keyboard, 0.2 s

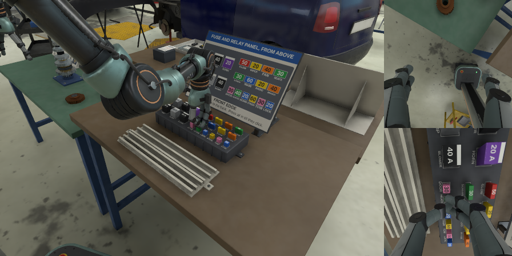R 30 502 715, 1 100 1, 68 -1 74, 0, tips 0 0 142, 12 2 145, -12 3 144. L -730 358 994, 0 100 0, 96 0 -29, 126, tips 0 75 145, 12 -74 147, -12 -74 147. Base. Camera 1442, 1 59 81, 100 -1 0

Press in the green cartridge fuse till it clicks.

R> d1
